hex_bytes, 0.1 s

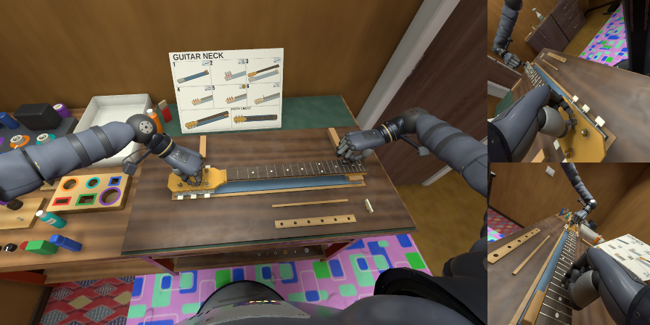R 327 561 404, -32 94 -12, -94 -33 -6, 0, tips 21 44 80, 19 41 121, 6 43 75, -10 40 66, -22 39 60. L -160 570 336, 0 100 1, -97 0 26, 1, tips 16 -36 124, 16 -58 125, 7 -45 63, -10 -43 56, -22 -42 51. Base. Head -9 54. Camera 1492, 0 81 59, 100 0 0

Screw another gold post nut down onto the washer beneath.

800800800800800800FF580080080080080080080080080080080080080080080080880780180C7FFA59FFF800800800800800800800800800800800800800800800800800800800800
